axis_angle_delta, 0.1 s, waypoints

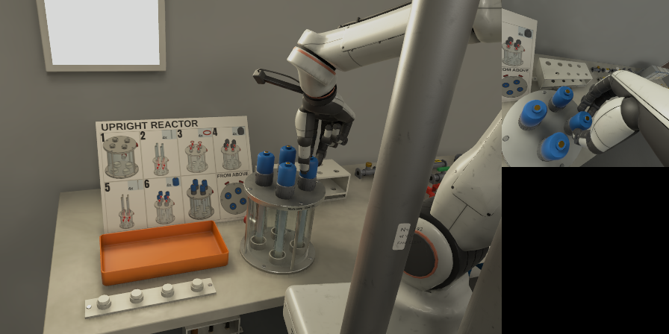R 433 86 262, 0 0 -100, 83 -56 0, 36, tips 22 38 176, 34 95 178, 8 95 178, -15 61 80, -31 59 72. Base. Camera -405 374 642, 89 -16 -42, -15 -99 7

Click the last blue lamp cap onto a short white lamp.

position: 0.1 0.0 0.0; rotation: 0.37 0.46 -0.81 0.4; gripper: 4.6; thumb: -0.1 -0.4 0.0; index: 0.0 0.5 0.0; middle: 0.0 0.5 0.0; ring: 0.0 -0.3 0.9; little: 0.0 -0.2 0.4
base: 0.0 0.0 0.0
